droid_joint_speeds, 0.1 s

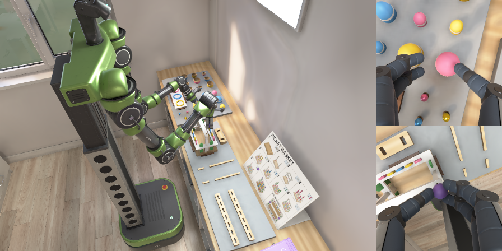R joints -21 13 113 27 -101 140, 491 -21 1034, -2 -9 -100, -30 -95 9, 10, tips 0 -15 144, 12 13 146, -12 11 146. L joints 27 -1 97 40 -85 60, 530 367 867, 45 18 -87, 16 -98 -12, 43, tips 0 31 145, 12 -30 146, -12 -29 146. Torso joints 707. Base. Camera 178 -983 2070, 13 69 -71, 96 -26 -7

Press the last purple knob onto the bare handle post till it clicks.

[-0.04, -0.07, -0.14, -0.03, 0.14, -0.13, 1.00, 0.000, 0.000, 0.000, 0.000, 0.000, 0.000, 0.000, 0.000, 0.000, 0.00, 0.01, -0.01, 0.00, 0.00, 0.00, 0.65, 0.000, 0.000, 0.000, 0.000, 0.000, 0.000, 0.000, 0.000, 0.000, 0.000, 0.000, 0.000, 0.00]
